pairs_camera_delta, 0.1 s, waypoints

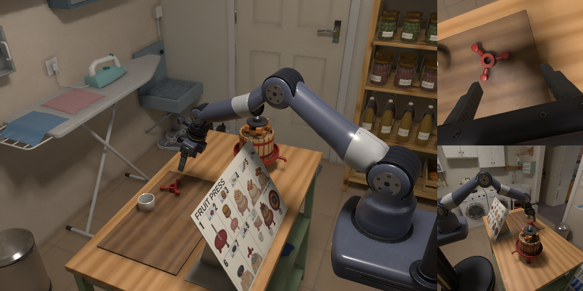R -116 59 1468, -28 73 62, 43 -48 76, 88. Base. Camera 942, -3 -85 -52

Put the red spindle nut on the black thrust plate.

position x=-32 y=+29 z=-5 rotation rx=+0.5 ry=+0.5 rz=+0.5 | base forward=+0 left=+0 turn_left=+0.0
